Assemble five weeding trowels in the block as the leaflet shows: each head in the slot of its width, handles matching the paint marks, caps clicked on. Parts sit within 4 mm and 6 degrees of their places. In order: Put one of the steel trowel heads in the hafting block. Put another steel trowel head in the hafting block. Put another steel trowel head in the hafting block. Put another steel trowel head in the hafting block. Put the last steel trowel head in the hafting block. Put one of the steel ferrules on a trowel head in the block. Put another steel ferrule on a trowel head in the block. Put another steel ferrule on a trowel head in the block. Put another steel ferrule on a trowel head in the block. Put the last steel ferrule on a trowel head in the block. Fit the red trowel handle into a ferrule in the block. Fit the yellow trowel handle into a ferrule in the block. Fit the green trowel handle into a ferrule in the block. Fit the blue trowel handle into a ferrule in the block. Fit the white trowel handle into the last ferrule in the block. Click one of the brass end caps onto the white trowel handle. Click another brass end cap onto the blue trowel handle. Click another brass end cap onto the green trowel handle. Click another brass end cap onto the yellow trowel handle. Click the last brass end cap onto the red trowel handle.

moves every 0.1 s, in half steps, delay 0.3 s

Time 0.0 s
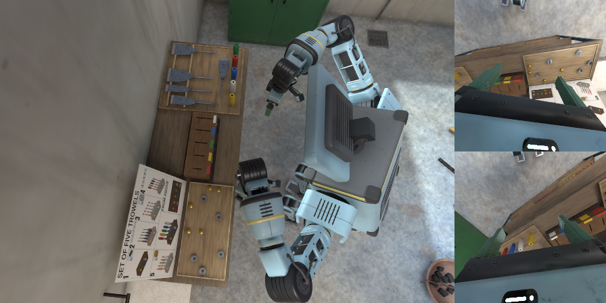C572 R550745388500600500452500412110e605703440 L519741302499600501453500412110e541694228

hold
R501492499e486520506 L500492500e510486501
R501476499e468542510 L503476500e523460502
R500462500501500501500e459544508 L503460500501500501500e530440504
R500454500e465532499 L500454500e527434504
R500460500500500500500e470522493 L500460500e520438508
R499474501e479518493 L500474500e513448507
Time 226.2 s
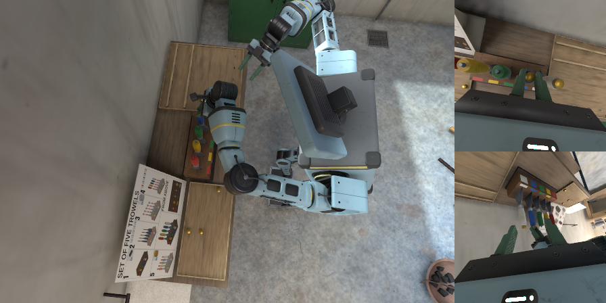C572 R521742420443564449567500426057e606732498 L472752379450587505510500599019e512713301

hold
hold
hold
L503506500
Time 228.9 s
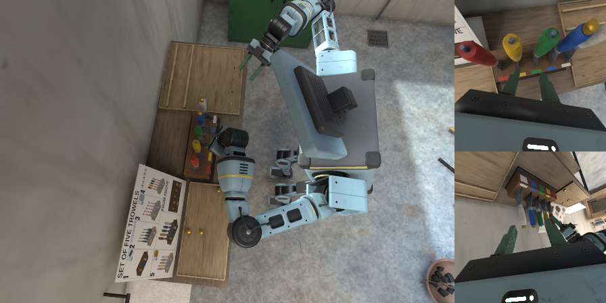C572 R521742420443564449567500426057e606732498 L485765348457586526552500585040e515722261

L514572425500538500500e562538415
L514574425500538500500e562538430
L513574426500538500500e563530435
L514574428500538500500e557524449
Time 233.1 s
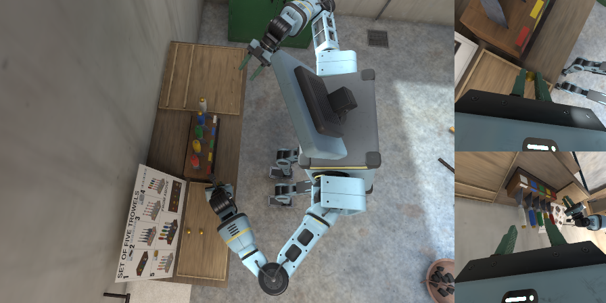C572 R521742420443564449567500426057e606732498 L491798315490586549598500520019e540741224

L488446547500466500500
L489446545500464500500
L489446545500464500500e463468545
L487448545500464500500e461464552
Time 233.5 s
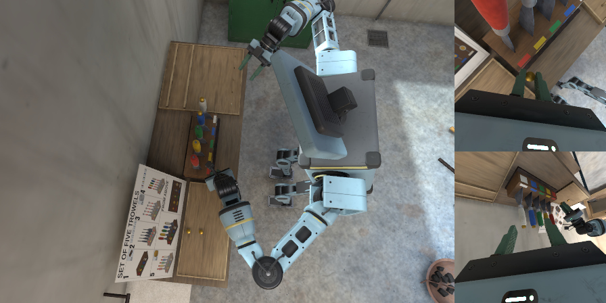C572 R521742420443564449567500426057e606732498 L488785326476586544588500548019e532735232

L487448545500464500500e463464556
L488446544500466500500e466464559
L489446543500466500500e469462561
L491448544500464500500
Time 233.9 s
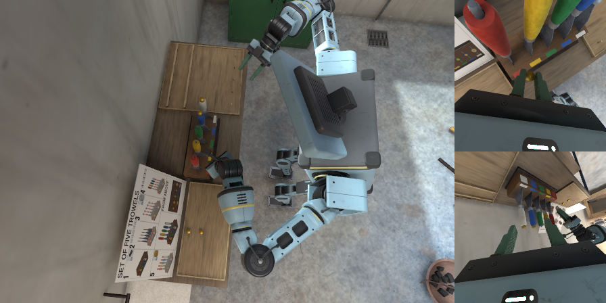C572 R521742420443564449567500426057e606732498 L486774335466587537574500568019e525730239

L489446545500464500500
L488448544500466500500
L489446543500466500500
L489448543500464500500
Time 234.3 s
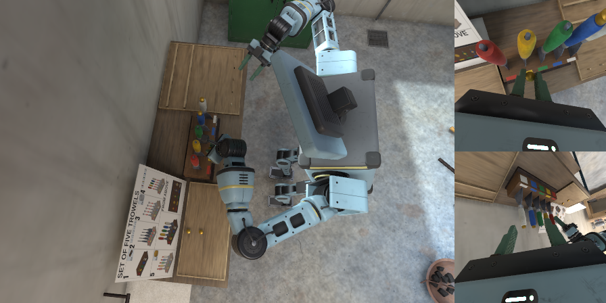C572 R521742420443564449567500426057e606732498 L484763345457586527553500585019e518721253

L487458545500466500500
L482470544500468500500
L481484534499474501500
L483496526499484501500e499486544
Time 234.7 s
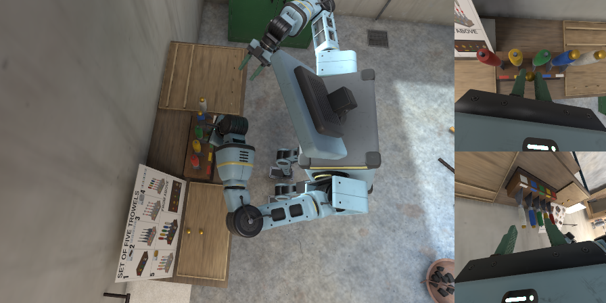C572 R521742420443564449567500426057e606732498 L481751355452587515528500596019e514713268

L489500514500492500500
L494500506500496500500
L497500503501498501500
hold
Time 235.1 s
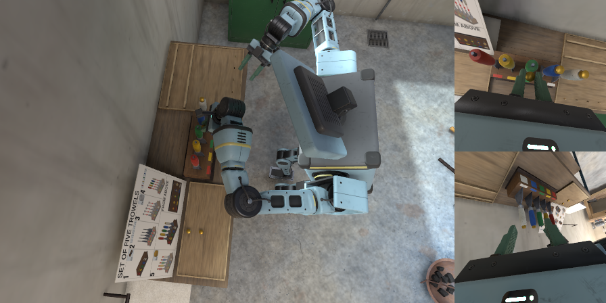C572 R521742420443564449567500426057e606732498 L477748362450587506512501599019e513709282

L499500501500498500500
L499500501
hold
hold
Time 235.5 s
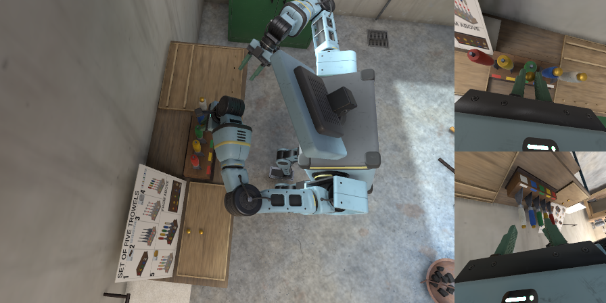C572 R521742420443564449567500426057e606732498 L477748362450586505510500600019e513708284

hold
L487502502
L476504505
L473506505
L477506503
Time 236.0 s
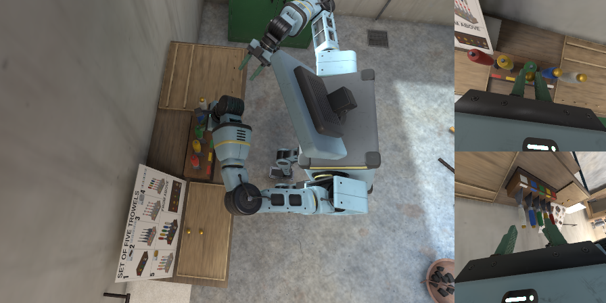C572 R521742420443564449567500426057e606732498 L476748362450586505510500600019e513708284

L489504500
hold
L500500500
hold
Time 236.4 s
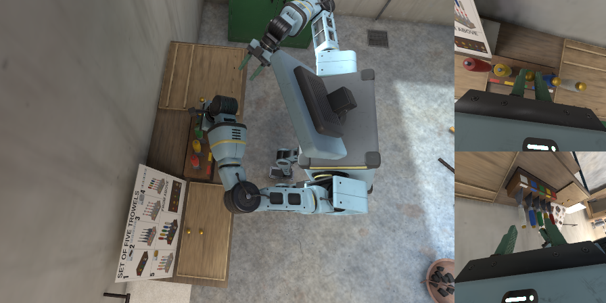C572 R521742420443564449567500426057e606732498 L471749363450586505510500600019e513710286

L500502500
L500510500
L500516500
L500512500
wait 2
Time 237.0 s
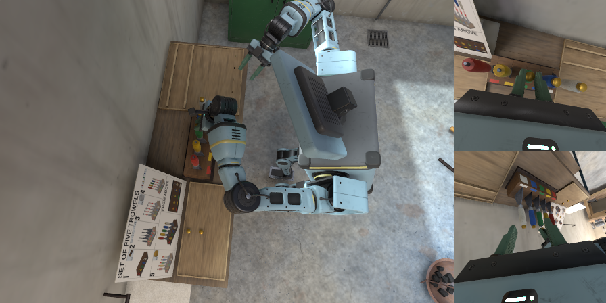C572 R521742420443564449567500426057e606732498 L471750363450586505510500600019e512710286

L500504500
L500510500
L500514500
L500516500
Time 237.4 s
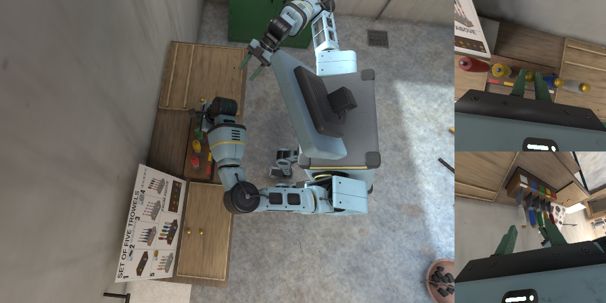C572 R521742420443564449567500426057e606732498 L471752363450586505510500600019e512711285

hold
hold
L501508499
L501500499
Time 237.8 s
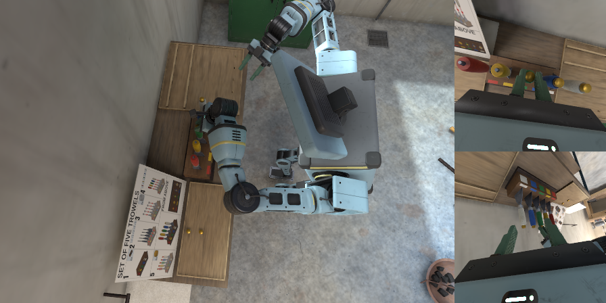C572 R521742420443564449567500426057e606732498 L471753363449586505510500600019e512712285

L500492500
L500486500
L500486500
L500492500
hold
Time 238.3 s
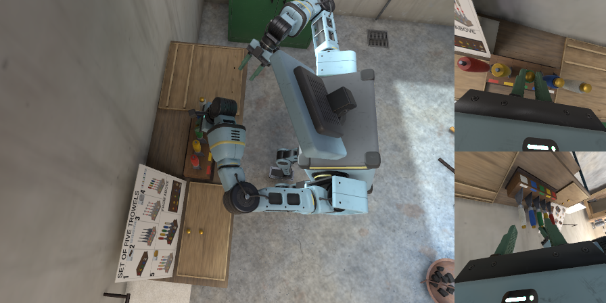C572 R521742420443564449567500426057e606732498 L471752363450587505510500600019e512712285

hold
hold
L500506500
L503512500
L501510499
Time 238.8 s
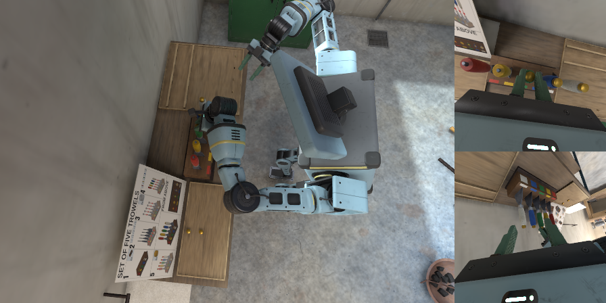C572 R521742420443564449567500426057e606732498 L471751363450586505510500600019e512711286

hold
L500498500
hold
L501500501500500500521
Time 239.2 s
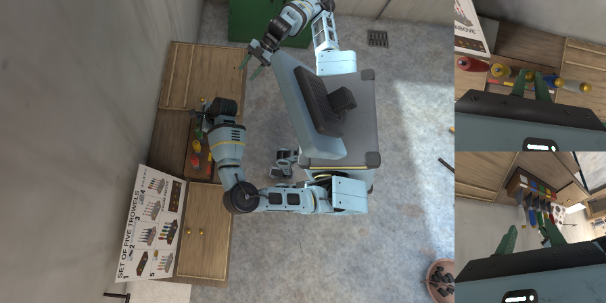C572 R521742420443564449567500426057e606732498 L471753363450586505510500600019e512712285

hold
hold
L500500500
hold
hold
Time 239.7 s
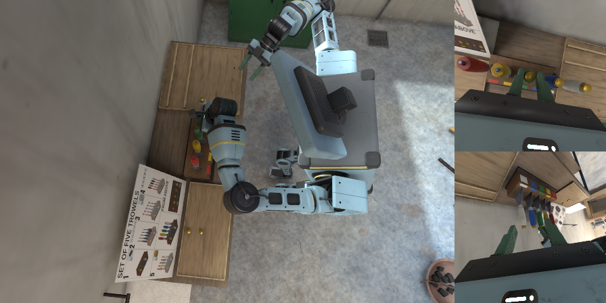C572 R521742420443564449567500426057e606732498 L471753363450586505510500600033e512712285

L523482494
L544470484
L542490454
L528524422e508508419
L514544405e511522405
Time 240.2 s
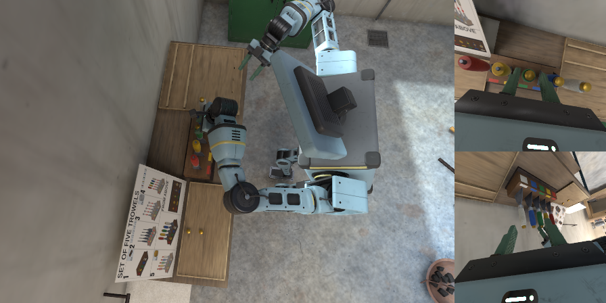C572 R521742420443564449567500426057e606732498 L473751363450587505510500600040e512711285

L507550404e517526405
L501552404
L497552405
L490554404
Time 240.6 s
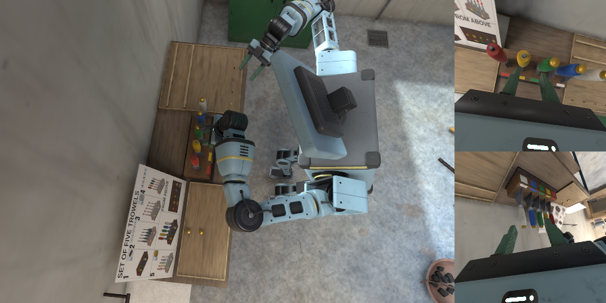C572 R521742420443564449567500426057e606732498 L480754348450586505510500600040e514712269

L483552406
L481552407
L481552407e548532427
L481552407e553528431
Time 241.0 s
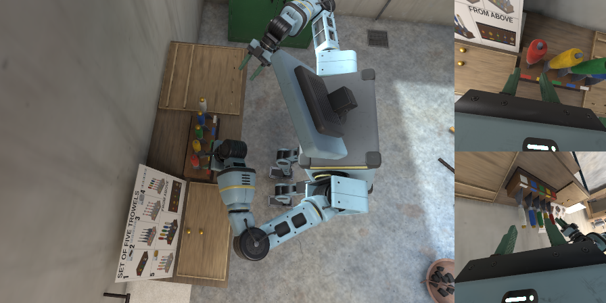C572 R521742420443564449567500426057e606732498 L479767325450586505510500600040e523722245

L481552407e554526438
L479550407e556526442
L477552406e554524450
L472550409e547520460
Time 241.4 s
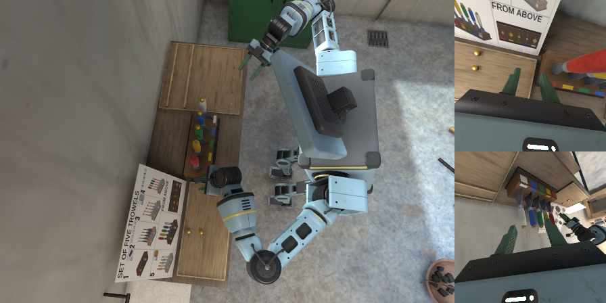C572 R521742420443564449567500426057e606732498 L475777307450587505510500600040e531727233

L464550410e540518470
L460550412e534518477
L459548416e522514485
L465554424e514516491
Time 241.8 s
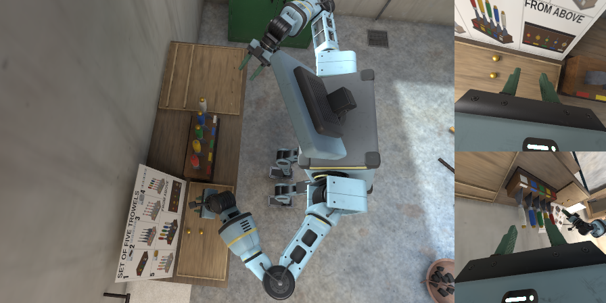C572 R521742420443564449567500426057e606732498 L470788286450587505510500600040e542732222

L468548438e507514496
L481544465e500510500
L494542486
L499528499
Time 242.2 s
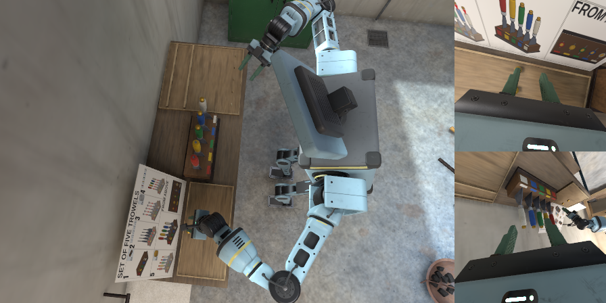C572 R521742420443564449567500426057e606731498 L461800268451587505510500600040e547736219

L500518500
L500508500
hold
hold
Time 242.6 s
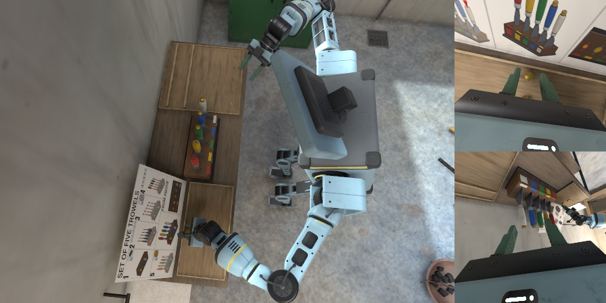C572 R521742420443564449567500426057e606732498 L459809263450587505510500600040e547739219

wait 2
L500508500
L500516500
L500520500
L500518500
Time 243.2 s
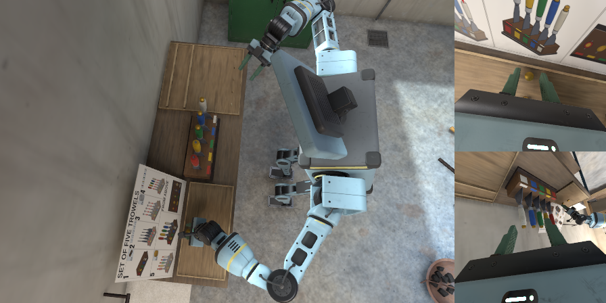C572 R521742420443564449567500426057e606732498 L459809263450587505510500600040e547739219

L500510500
hold
hold
hold
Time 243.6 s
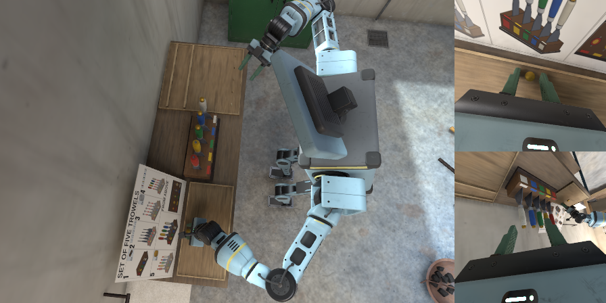C572 R521742420443564449567500426057e606732498 L459813263450587505510500600040e546740220

hold
L500500500500500500460
hold
hold
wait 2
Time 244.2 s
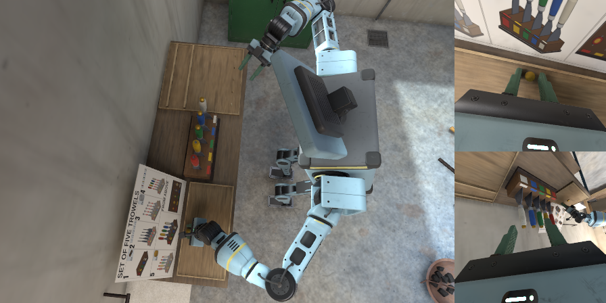C572 R521742420443564449567500426057e606732498 L459813263450587505510500600027e546740220

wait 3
L500472500
L503444506
L512428528
L525428555
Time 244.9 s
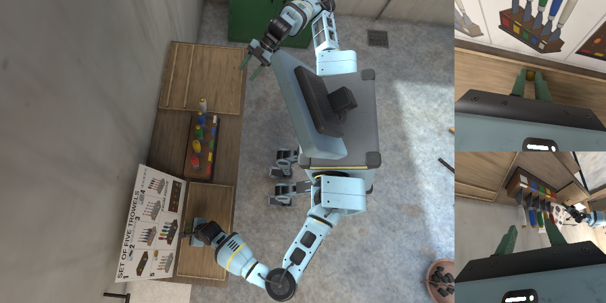C572 R521742420443564449567500426057e606732498 L459811263450587505510500600019e547740219

L532434570e489474506
L534440577
L535442579
L535442579
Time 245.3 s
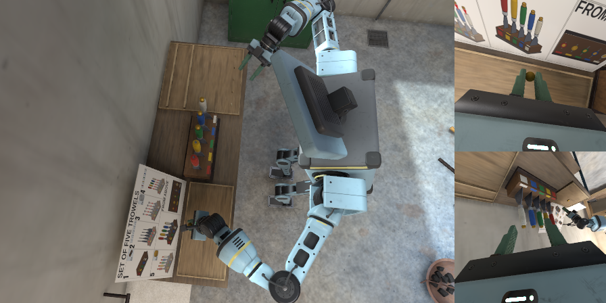C572 R521742420443564449567500426057e606732498 L464796273450586505510500600019e547735219

L533442581
L528440583
L525442583e454466545
L523442583
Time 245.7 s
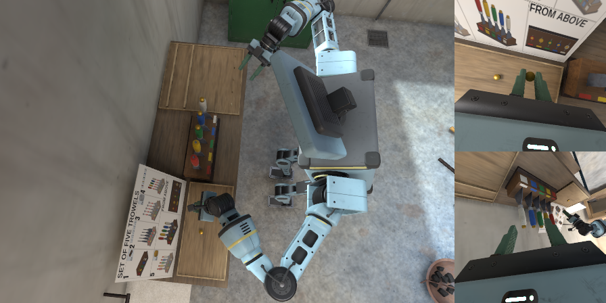C572 R521742420443564449567500426057e606732498 L470785288450586505510500600019e542732222

L517442583
L514442583
L510438585
L509440586e457458573
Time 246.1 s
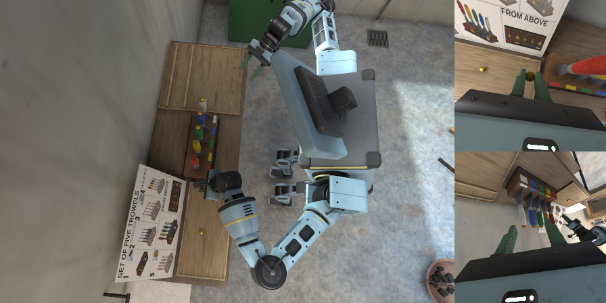C572 R521742420443564449567500426057e606732498 L476772306450586505510500600019e533725231

L506440586e466452576
L506442583
L501450579
L496460571
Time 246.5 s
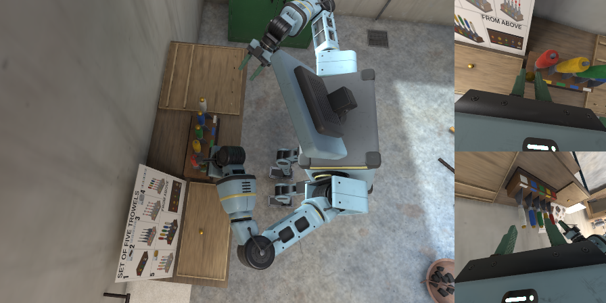C572 R521742420443564449567500426057e606732498 L478758325450587505510500600019e523717246

L490478554
L485492538
L486500523
L490500513
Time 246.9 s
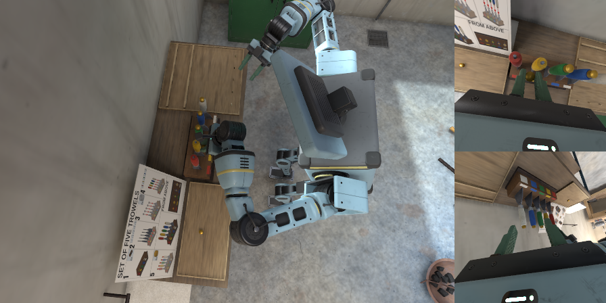C572 R521742420443564449567500426057e606732498 L477748343450587504510500600019e516709265

hold
L499500504
hold
hold
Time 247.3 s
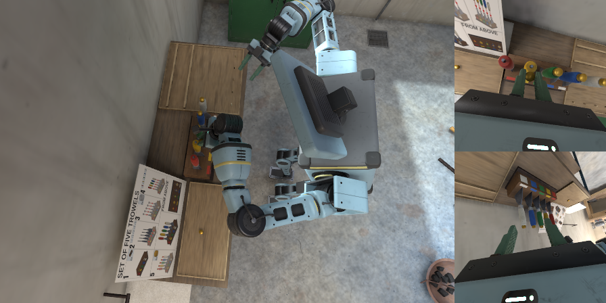C572 R521742420443564449567500426057e606732498 L475748346450587505510500600019e515709268

hold
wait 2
L486502500
L473504502
L473506502
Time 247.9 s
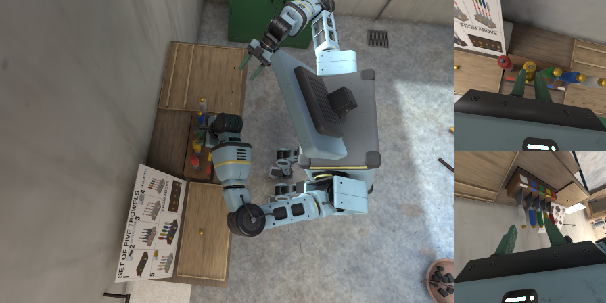C572 R521742420443564449567500426057e606732498 L475748347450586505510500600019e515709269

L479506502
L489504500
hold
hold
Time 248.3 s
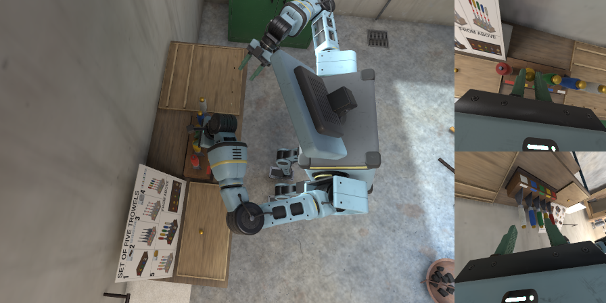C572 R521742420443564449567500426057e606732498 L470749347450587505510500600019e515710270

hold
L500510500
L500516500
L500512500
L500504500
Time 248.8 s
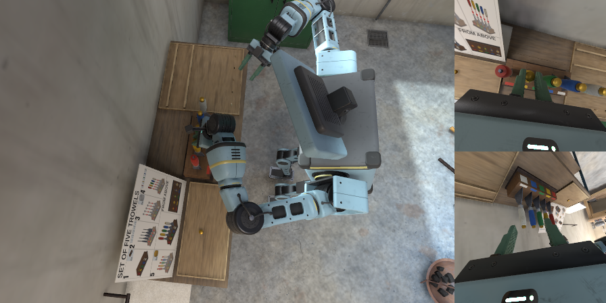C572 R521742420443564449567500426057e606732498 L469749347450586505510500600019e514711270

hold
hold
L500506500
L500510500
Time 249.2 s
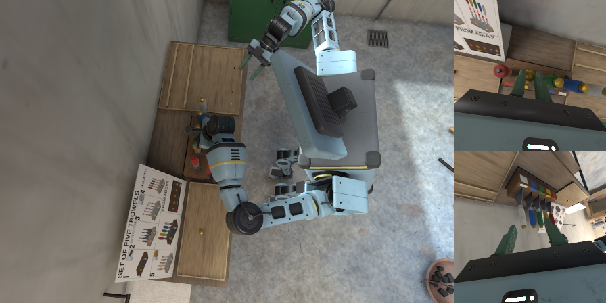C572 R521742420443564449567500426057e606732498 L469752347450586505510500600019e514712270

L500512500
L500514500
L500516500
hold
hold
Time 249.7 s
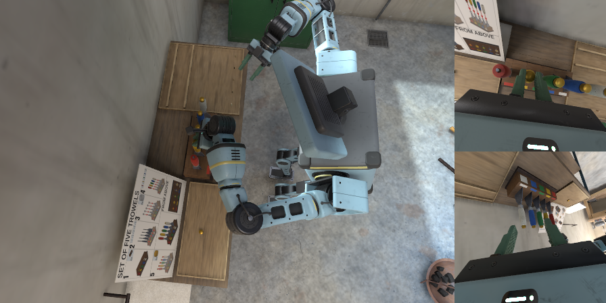C572 R521742420443564449567500426057e606732498 L469752347449586505510500600019e514712270

L501506499
L500500497
L499492499
L500486500e503488503
L501486501e504484501
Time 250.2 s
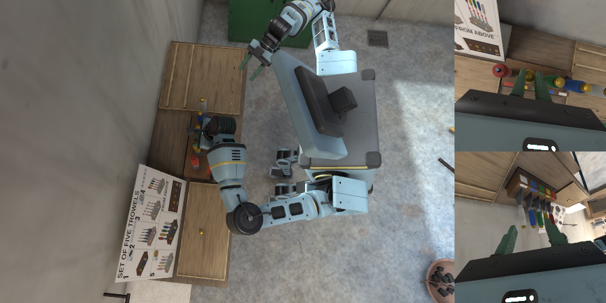C572 R521743420443564449567500426057e606732498 L469753347450586505510500600019e514713270

Le503490500
L500496500
hold
hold
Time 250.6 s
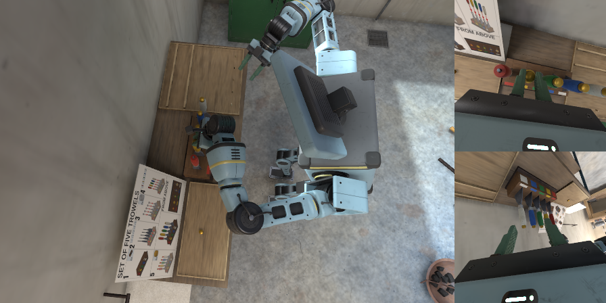C572 R521742420443564449567500426057e606732498 L469751347450586505510500600019e514711270

hold
L501506501
L501512501
L500510500
hold
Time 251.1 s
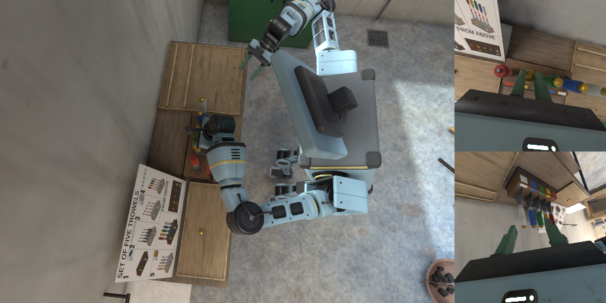C572 R521742420443564449567500426057e606731498 L469751347450586505510500600019e515710270

L501498499
hold
hold
L500500500500500500521
hold
